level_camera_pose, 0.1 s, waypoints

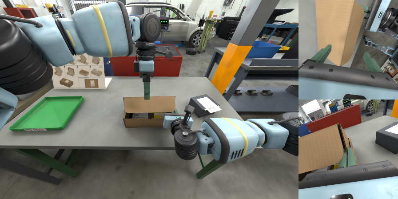R 117 366 346, 1 25 97, 100 6 -2, 2. L -9 244 341, 0 99 -14, 3 -14 -99, 100. Base. Head 0 41. Camera 474, 0 66 75, 100 0 0
R529592337501525597600506498002 L498561335500599486503486401100 B500500500 E500500

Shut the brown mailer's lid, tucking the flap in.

R529592337501527596600506498000 L497574339501599486504486401100 B500499500 E501499
